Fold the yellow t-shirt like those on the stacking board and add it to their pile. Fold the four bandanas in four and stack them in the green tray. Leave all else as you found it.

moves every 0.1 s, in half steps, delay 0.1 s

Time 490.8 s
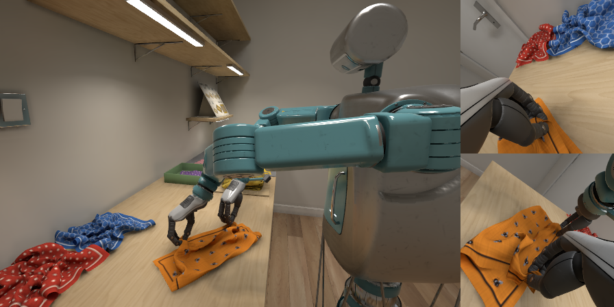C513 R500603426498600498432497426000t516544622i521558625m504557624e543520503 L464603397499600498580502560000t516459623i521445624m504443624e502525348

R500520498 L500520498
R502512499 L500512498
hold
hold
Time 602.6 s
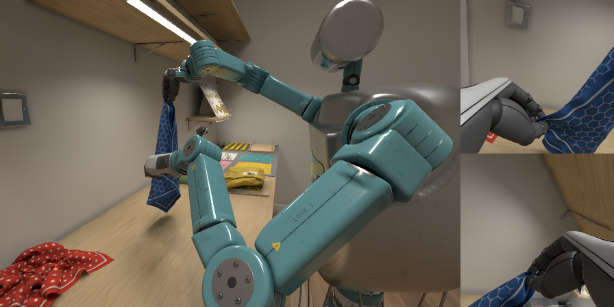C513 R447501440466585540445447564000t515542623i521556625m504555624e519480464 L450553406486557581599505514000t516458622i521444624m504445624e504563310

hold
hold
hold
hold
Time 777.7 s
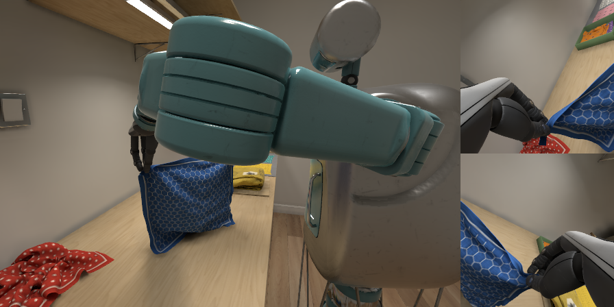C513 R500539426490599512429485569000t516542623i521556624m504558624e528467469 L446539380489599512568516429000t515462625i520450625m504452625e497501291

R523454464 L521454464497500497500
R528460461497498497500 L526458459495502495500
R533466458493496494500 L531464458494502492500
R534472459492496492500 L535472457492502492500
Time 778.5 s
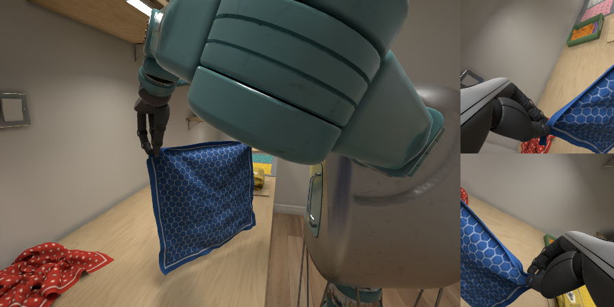C513 R513526410497600504426495567000t516542623i521556624m504558624e533460461 L459526363497600503568505426000t515461625i520450625m504452625e506497281

R516496485497498497500 L514498483497500497500
R508498492 L508498492e507490497
hold
hold
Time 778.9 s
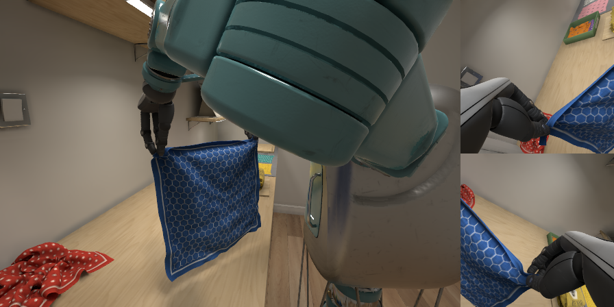C513 R516525406498600502425498566000t516542623i521556624m504558624e533459459 L462525360498600501568502426000t515461625i520450625m504452625e509496278

hold
hold
hold
hold
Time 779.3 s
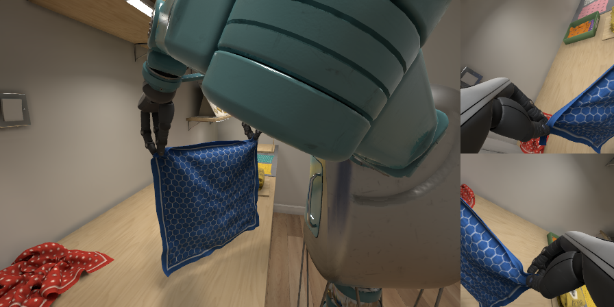C513 R516525407498600502425498566000t516542623i521556624m504558624e533459459 L462525360498600501568502426000t515461625i520450625m504452625e509496278

hold
hold
hold
hold
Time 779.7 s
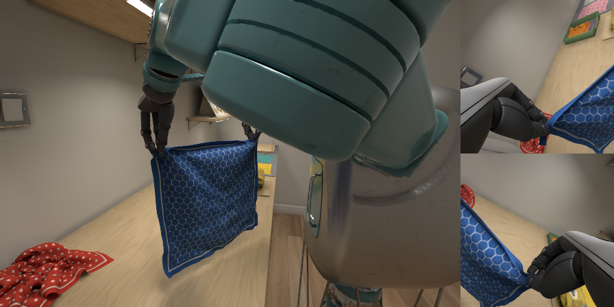C513 R516525407498600502425498566000t516542623i521556624m504558624e533459459 L462525360498600501568502426000t515461625i520450625m504452625e509496278

hold
hold
hold
hold
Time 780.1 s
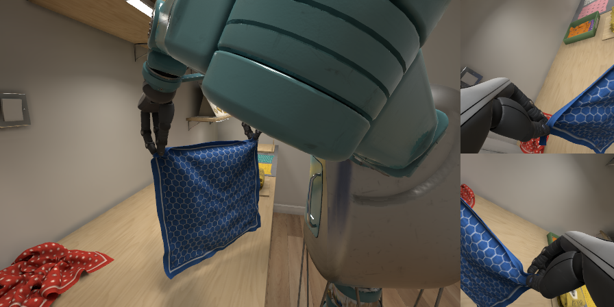C513 R516525407498600502425498566000t516542623i521556624m504558624e533459459 L462525360498600501568502426000t515461625i520450625m504452625e509496278

hold
hold
hold
hold
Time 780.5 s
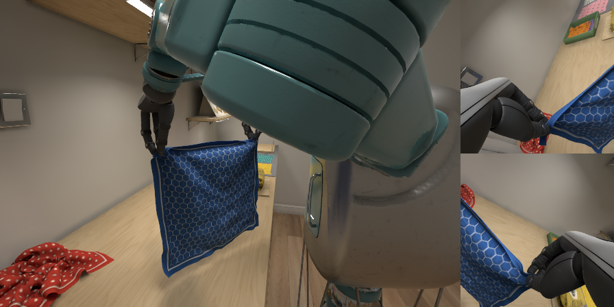C513 R516525407498600502425498566000t516542623i521556624m504558624e533459459 L462525360498600501568502426000t515461625i520450625m504452625e509496278

hold
hold
hold
hold
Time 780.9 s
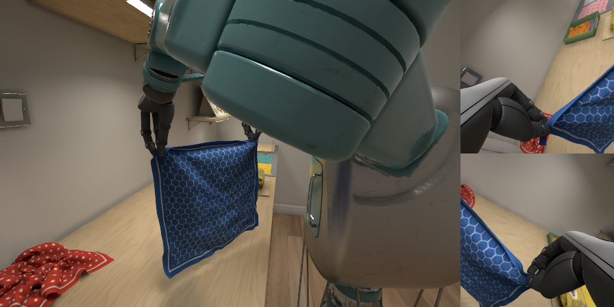C513 R516525407498600502425498566000t516542623i521556624m504558624e533459459 L462525360498600501568502426000t515461625i520450625m504452625e509496278

hold
hold
hold
hold
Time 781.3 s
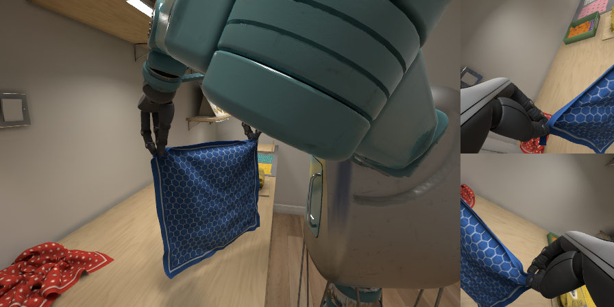C513 R516525407498600502425498566000t516542623i521556624m504558624e533459459 L462525360498600501568502426000t515461625i520450625m504452625e509496278

hold
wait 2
R498506501 L498504501
R497512505 L497508503
R494522509 L494514507
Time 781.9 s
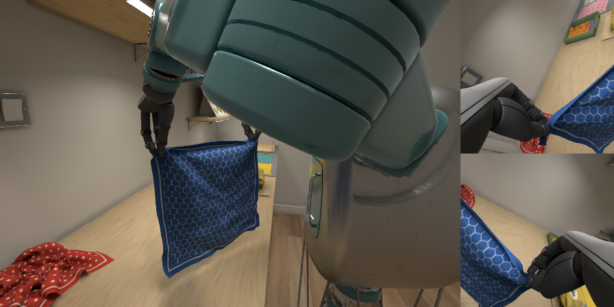C513 R515525407498600502425498566000t516542623i521556624m504558624e533459459 L461525360498600501568502426000t515461625i520450625m504452625e509496278

R489528512 L489518512502500500500
R484534517501500502500 L484522517
R480536522 L480526522502500500500
R477532527501502502500 L477526525503500503500
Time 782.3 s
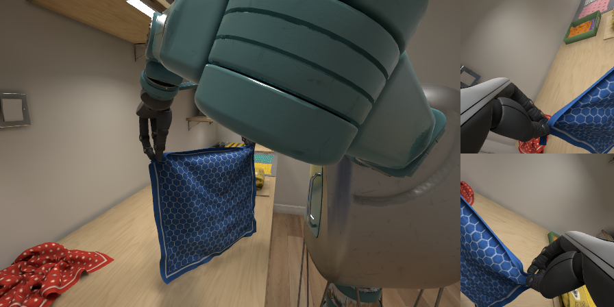C513 R513531409498600502425497566000t516542623i521556624m504558624e531462460 L459529363498600502568503426000t515461625i520450625m504452625e507497280

R474526531503502503500 L474524531
R471522534505502503500 L472520532503500503500
R471520536 L469518534505500503500
R471518536503502503500e500506525 L469518536505500505500
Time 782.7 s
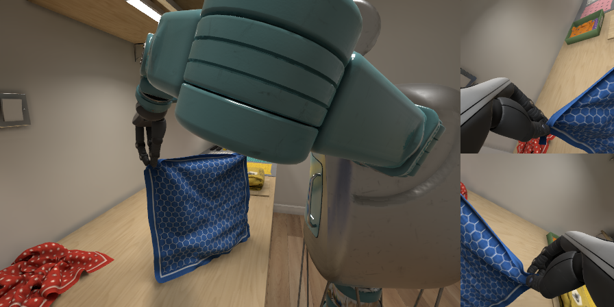C513 R508537415496600504426494567000t516542623i521556624m504558624e529465464 L454534369497600504568505427000t515461625i520450625m504452625e503498284

R471516534503500505500 L471518536
R471516534505500505500 L471518534503500503500
R471520534505502503500 L471520534505500503500
R472524532505502505500 L472524532505500505500
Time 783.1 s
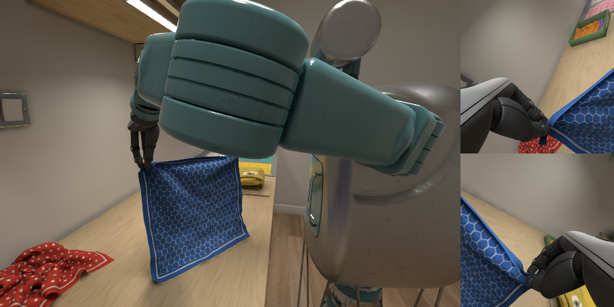C513 R502541423494600507426491567000t516542623i521556624m504558624e529467469 L448537376495600507567509427000t515461625i520450625m504452625e498499290

R472528530505502505500 L472528530507500506500
R475530529507500506500 L475530529507500506500
R475530529507500506500 L475530529506500508500
R477532527507500506500 L477532529506500508500e487514520
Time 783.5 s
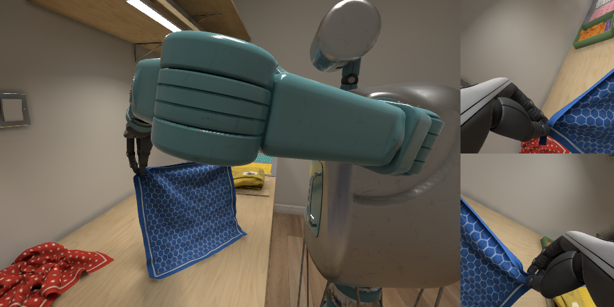C513 R496546430491599511427486567000t516542623i521556624m504558624e527470472 L442543383491599511567514427000t515461625i520450625m504452625e494503295

R477532527506502508500 L477534527507500506500e487514521
R477534527506502508500 L477534527507500506500
R477534527507502506500 L477534525507500506500
R477536525505500505500 L477536525507500506500
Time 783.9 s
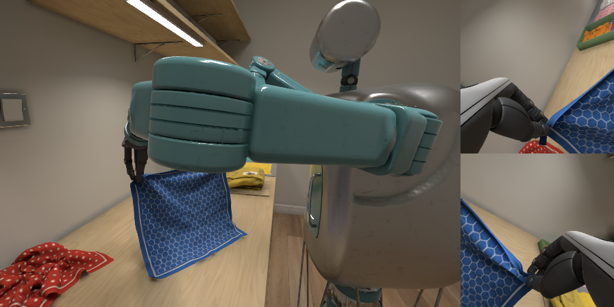C513 R491553436486598516429479567000t516542623i521556624m504558624e524475473 L437550389487598515566520428000t515462625i520450625m504452625e492506299

R477536525505500505500 L477536525507500506500
R477534527505502505500e490518500 L477536527507500506500
R479534528505502505500 L477536527505500505500
R479534526505500505500 L477536525505500505500
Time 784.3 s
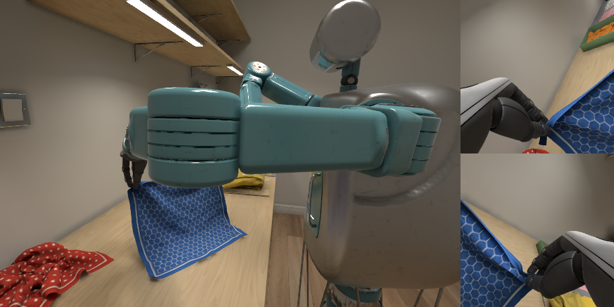C513 R486560441483597520430474567000t516542623i521556624m504558624e522479473 L432557395483597520565526429000t515462625i520451625m504452625e489511304

R479536526505500503500 L478536524505500503500
R480538524505502503500 L480538524505500503500
R480536524505502505500e486536507 L480538524505500505500
R481532520e490540518 L483534521
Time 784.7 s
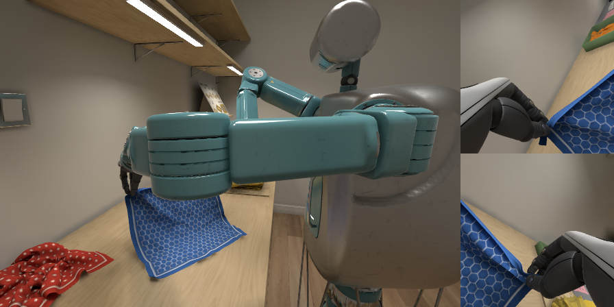C513 R481568447481595523431470566000t516542623i521556624m504558624e519484474 L427565400481595523564530430000t515462625i520451625m504452625e487517309

R485528519503500503500e492536517 L486528517503500503500
R489522512e494524509 L489522514503500503500
R492514506501500502500e496512501 L492514508
R497506503 L495506503
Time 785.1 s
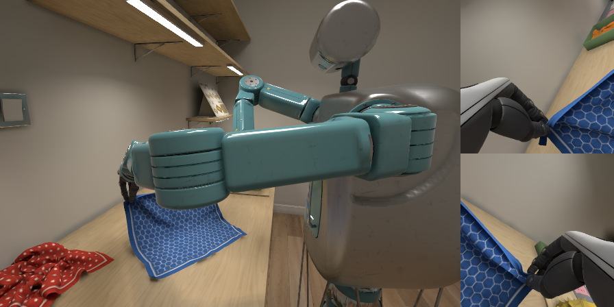C513 R478574451479594526432467566000t516542623i521556624m504558624e517491477 L424571404479594526564533430000t515462625i520451625m504452625e486522314

hold
hold
hold
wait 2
R502502499 L503502497
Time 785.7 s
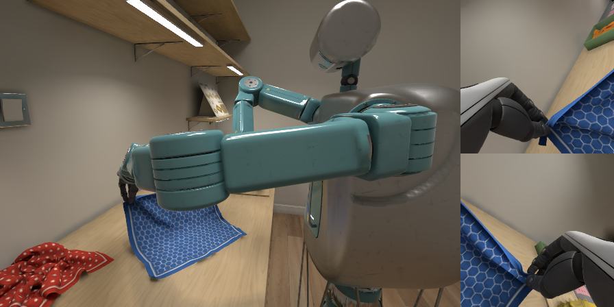C513 R477575451478594526432466566000t516542623i521556624m504558624e517492476 L423572405478594526564534431000t515462625i520451625m504452625e486522315

R505504495499500498500 L506506493499500498500
R509508490495500495500 L509510490495500497500
R512510484493500494500 L511514486491498494500
R517514481491500494500 L517518481492498492500
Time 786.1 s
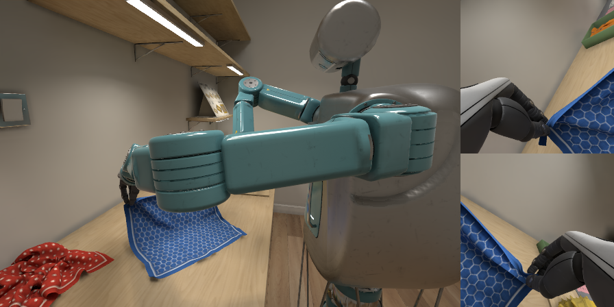C513 R479576450480595524432469566000t516542623i521556624m504558624e517492477 L425574403480595524564531430000t515462625i520451625m504452625e487522314

R520516478490500491500 L520520478490500491500e502488490
R520516476490500491500 L520520478490500491500
R520516476490502491500 L520518478490500491500
R520518476490502491500 L520520476492500492500
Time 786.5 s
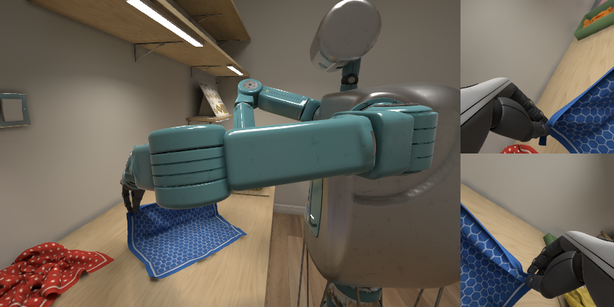C513 R483579445485597517430477568000t516542623i521556624m504558624e516494476 L429578398486598517566522429000t515462625i520450625m504452625e487520312

R520518476492502492500 L521518474491500494500
R523518475491500494500 L523518475492500492500
R521518474491500494500 L522518476492500492500
R520520476490502491500e494512490 L520520476492500492500
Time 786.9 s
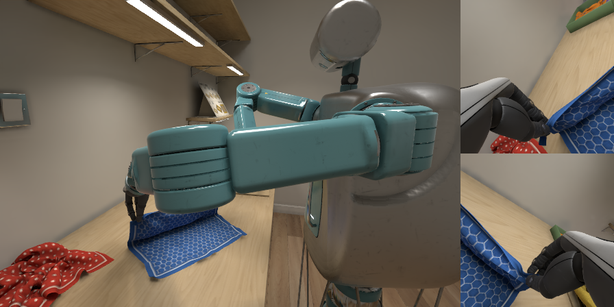C513 R488583439490599511430486570000t516542623i521556624m504558624e515497476 L434582393491599511567514427000t515461625i520450625m504452625e488520309

R520520478490502491500e495514495 L520520476492500492500
R520518478491500494500e496524501 L520520476490500491500
R520518478491500494500e497536505 L520520478491500494500
R519518480493500494500e497534505 L517520481493500494500
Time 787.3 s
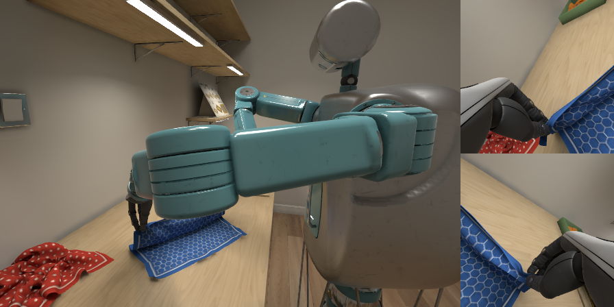C513 R492587434496600504430494571000t516542623i521556624m504558624e514501475 L438586388496600504568506427000t515461625i520450625m504452625e489520306

R514516483493500494500 L514518483493500494500
R511512488 L511514486
R506506491497500497500 L506510491497500497500
R503504495 L503504497
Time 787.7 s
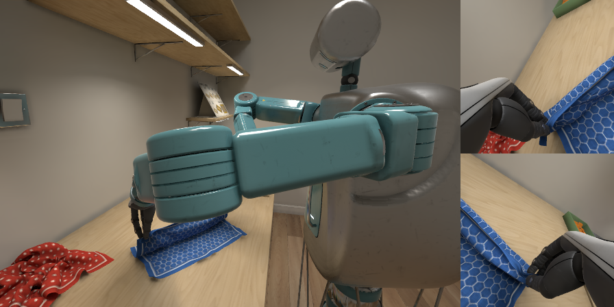C513 R495590431499600500430499571000t516542623i521556624m504558624e513506475 L441589384499600501568501427000t515461625i520450625m504452625e489520304

hold
L500500500
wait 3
R502502499502500500500 L503502497
R505504497 L506504493501500502500
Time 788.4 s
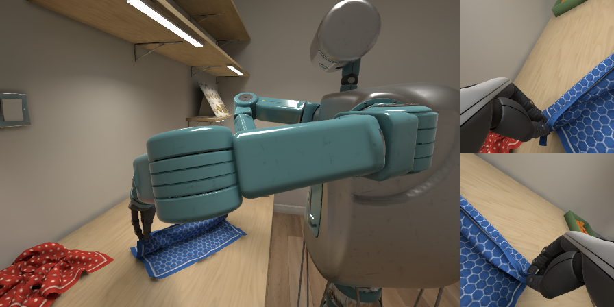C513 R495590430500600500430500571000t516542623i521556624m504558624e513507475 L441590384500600500568500427000t515461625i520450625m504452625e489521304

R510508492503500503500 L509510490503500503500
R513512489505500503500e492526484 L513514487505500503500
R515518487505500503500e493542488 L516518483505500503500
R518520486505500505500 L519522482507502506500
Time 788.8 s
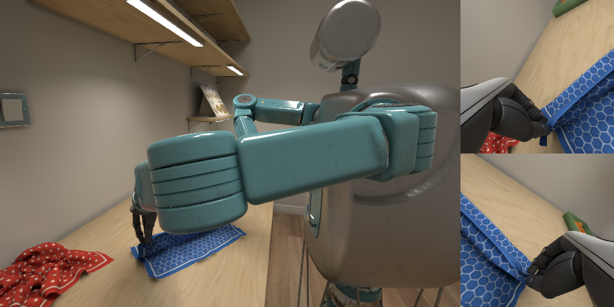C513 R497592429498600502430497571000t516542623i521556624m504558624e512509472 L443591382498600502568503427000t515461625i520450625m504452625e491522301

R518522486507500506500 L517524479507502506500
R518524484509500506500 L518526477507500506500
R516526485509500506500 L517528479507500506500
R516528485508500508500 L517528481508500508500
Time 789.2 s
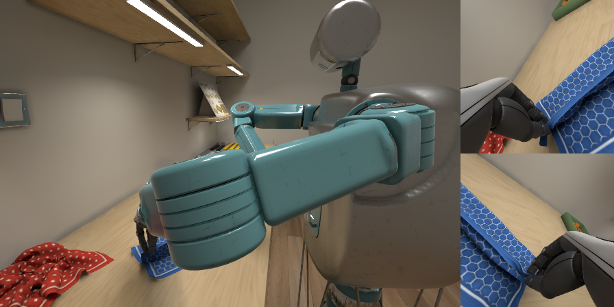C513 R500596427495600506430492571000t516542623i521556624m504558624e510517467 L446596379495600506567508426000t515461625i520450625m504452625e494526295

R513528487510500509500t500507497 L514528483510500509500
R513528487510500509500 L514530483510500509500
R511526488510500509500 L512526484510500509500
R509522490508500508500e502536474 L511522486509500506500
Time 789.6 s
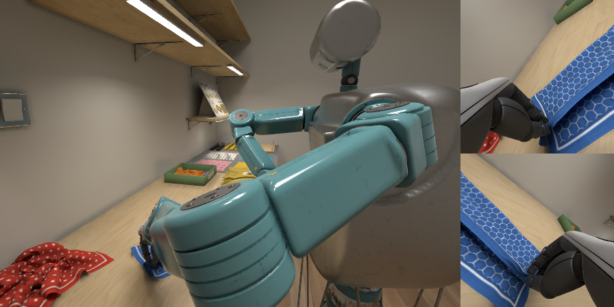C513 R503602424488598514431482570000t516542623i521556624m504557624e509524458 L449602375488598513566518427000t515461625i520450625m504452625e499533289

R506518493505500505500e505534487 L508516492507500504500
R505512495503500503500e505528497 L503512495503500503500
R502506499e502516499 L501508496501500502500
R500502498e502506500
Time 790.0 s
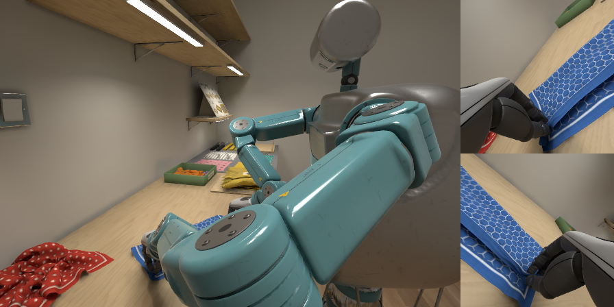C513 R504606422484597518432476569000t516542622i521556624m504557624e510530454 L451606373485597518566524428000t515461625i520451625m504452625e503537286

L500500500
hold
hold
hold
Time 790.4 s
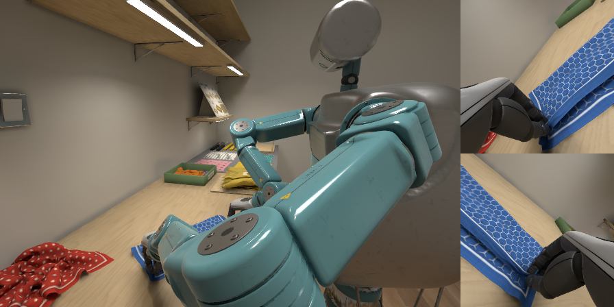C513 R504606422484597519432476569000t516542622i521556624m504557624e510531454 L451606373484597518565524428000t515461625i520451625m504452625e504538286

R502500499 L502500499
R503500497t500507498m500498500e503512505 L503498497t502486495i500507497m500501499
R505498495t500503499i499497499m500499500e503514505 L503498495t501496498i501495501m500494500
R505498497t500496501i500502500m500502501e501510502 L503498495t500497499i501497500m500495501
R505498495t499490502i500506501m500505501e499502496 L505498495t501503499i500490500m500489501
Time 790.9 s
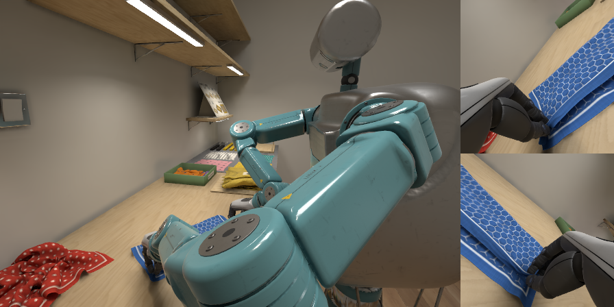C513 R505606421484597518432476569000t516542623i521556624m504557624e511533455 L451606372484597518565524428000t515462625i521451625m504451624e504537285

R503496495i500505501m500503501e499498494 L503496495t501499499i500494500m500497501
R503494495t500489501i500508501m500506501e497494493 L505496495t501505499i500487499m500494500
R503496497t500496500i500502500m500502500e497494493 L505494497t500501500i500497500m500499500
R502498499t500493500i500506500m500506500 L505494497t500507500i500494500m500493500
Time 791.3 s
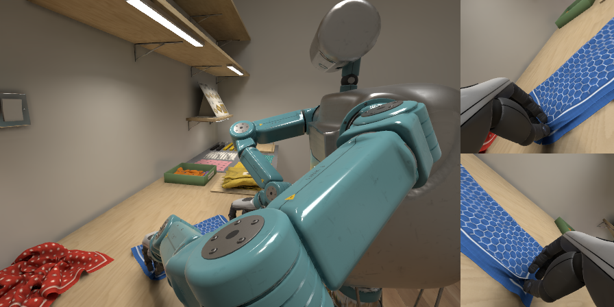C513 R506605420484597519432476569014t515532625i521562625m504561625e510533454 L452605371484597518565524428005t515463624i521443625m504444626e505537284

L503494497t500510500i500493500m500490500
Rt500496500 L503496497t500509500
hold
hold
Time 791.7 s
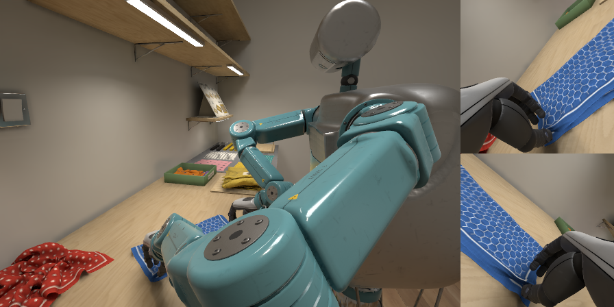C513 R506605420484597518432476569026t515526624i521567625m504567625e510532453 L453604370484597518565524428023t515472624i521434625m504434625e505536283

hold
hold
R500494500499498498500t500495500i500505500m500506500 L500494502t500505500i500495500m500495500
R500488502495496495500t500489500i500511500m500511500 L498488501t500510500i500490500m500490500
R497480503490494491500 L498480501t500510500m500490500e494482501
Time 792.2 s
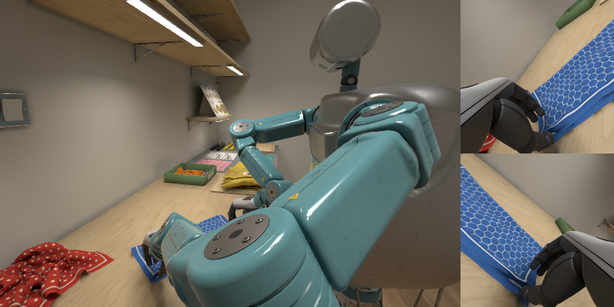C513 R506604420485597518431477569031t515524624i521570625m504570625e510532454 L453603371484597518565524428031t515476624i521430625m504430625e505536283

R496474507486494489500i500506500 L497474503i500494500
R494470509483492486500 L497468505500498500500
R492470508483488484500 L497470503500494498500
R490470506488482489500 L499472504501486496500
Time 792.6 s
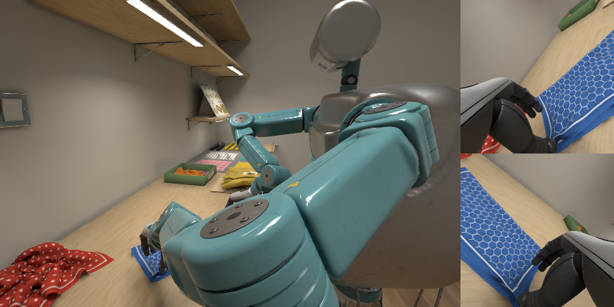C513 R505599421493600507426490567048t515515624i521578625m504578625e510526462 L453598371484597518566524429048t515484624i521422625m504422625e504533283

R491474504493476496500 L501476504501476494500
R490478506496472501500 L504478507502472492500
R488478507496472501500e510460529 L504480509502470490500
R486478507496474501500 L505482512502470490500
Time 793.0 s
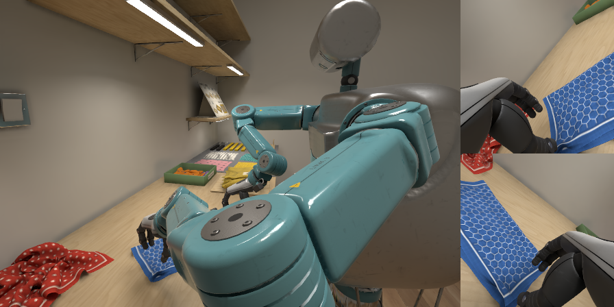C513 R504593422496600501415496553048t515515624i521578625m504578625e512518471 L453593372486598517578521441048t515484624i521422625m504422625e504533283

R486480505496474501500 L507482512502470492500
R484482506498474501500 L509482514500472492500
R482482508498474501500 L509484514500472492500
R480484508496474499500 L510484517502472492500e481500528
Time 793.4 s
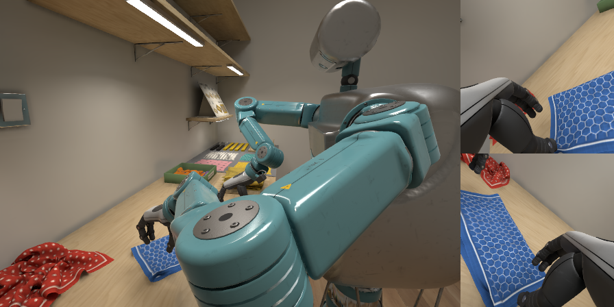C513 R500589423495600497407496536048t515515624i521578625m504578625e514511478 L455589375489598515590516460048t515484624i521422625m504422625e502535287

R478486507496474499500 L510486517502470492500
R476488507496474501500 L512486519500470492500
R476490507496474501500 L513490522500470492500
R473490508496472501500e527480535 L513492522502472492500
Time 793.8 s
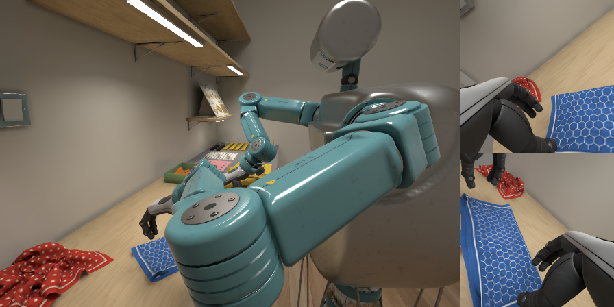C513 R496587424496600494402497518048t515515624i521578625m504578625e519506487 L457586378491599514597511480048t515484624i521422625m504422625e498535293

R473492508496474501500e525478533 L515494522502472492500
R474494506496476501500 L513496522502474492500
R476496505498480501500 L512498519500478492500
R483498504498486500500 L509498514499484494500
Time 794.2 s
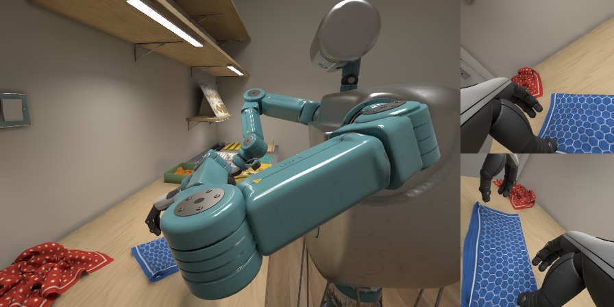C513 R490585426497599490400497499048t515515624i521578625m504578625e524502493 L460585383494599514600506500048t515484624i521422625m504422625e494538301

R489500504498492500500 L506498510500490498500
L503500505
R498500500500498500500 L501502502500498500500
hold
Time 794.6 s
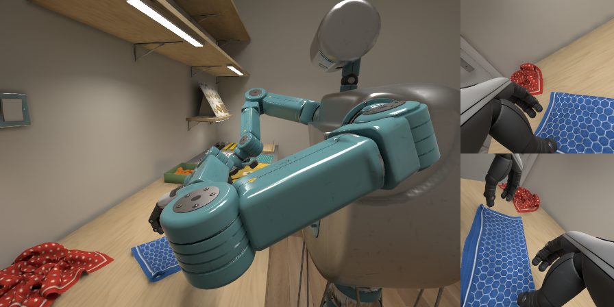C513 R488585426497599489400497494048t515515624i521578625m504578625e526501495 L461585385495599514600504506048t515484624i521422625m504422625e493539306

L500500500
hold
R496500499500498500500t500495500i500505500m500505500 L502500500t500505500i500495500m500495500
R490500498500496500500i500506500m500506500 L505500503500498500500t500506500i500494500
R481500493500492500500t500495500 L510500509500494500500m500495500
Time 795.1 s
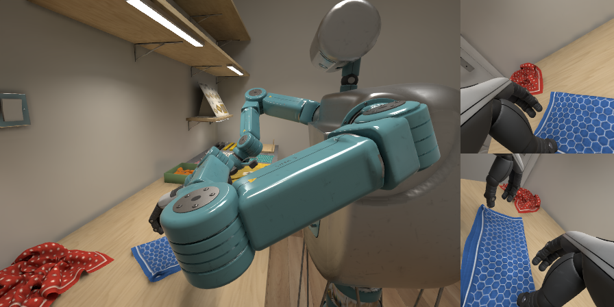C513 R488585426498599490400497492052t515513624i521580625m504581625e526501495 L461585385495599514600504507052t515486624i521420625m504419625e493539306

R471500491498486500500e501510504 L518500512500492500500
R462502487498480500500e501514506 L523502518500490500500m500499500
R454504485498476500500e495506497 L528504521500486500500
R448504484498474500500e488492483 L530504521502482500500e494510542
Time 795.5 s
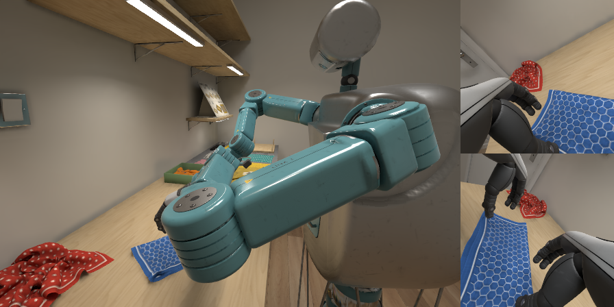C513 R481585424499599489402497481059t515510624i521584625m504584625e525502495 L465585388494599514599504513059t515490624i521416625m504416625e492541310

R446504483496472499500e486494480 L532506522502482500500
R450506484496470499500e486498480 L530504521502482500500
R454510485496468499500e485500478 L528508521500482500500
R458510488498468501500e484496474 L523508518500482500500
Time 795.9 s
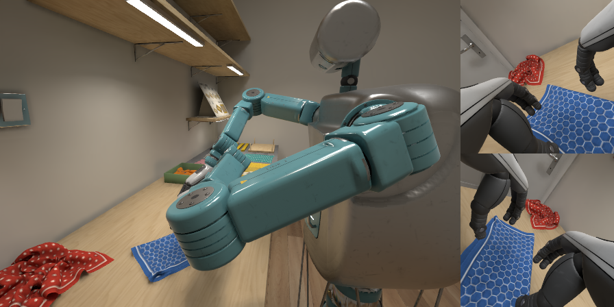C513 R471586420503599487408498461059t515510624i521584625m504584625e522501491 L471586392492599514596504526059t515490624i521416625m504416625e491544319

R465512490498470500500e480486462 L521512515500482500500
R474512490496472499500e478480454 L518512512500482500500
R478508491498476501500e482478455 L512512509500486500500
R479506493499480504500e492520492 L511510507502488500500e502502519
